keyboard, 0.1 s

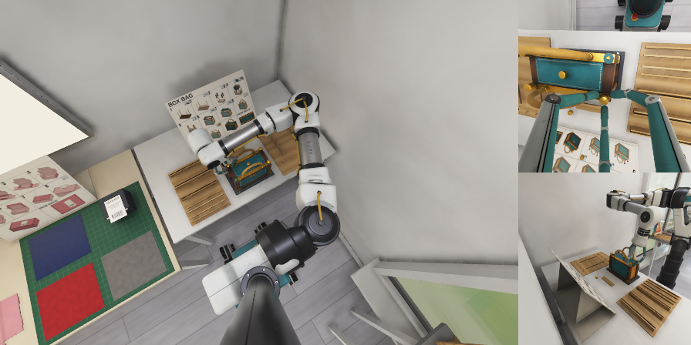R -149 966 406, 18 98 10, -98 19 -7, 26, tips 0 -19 200, 17 9 200, -17 9 199. Base. Camera 1113, 0 93 36, 100 0 0

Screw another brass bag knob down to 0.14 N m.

> d1 f1 k1 j3 x1
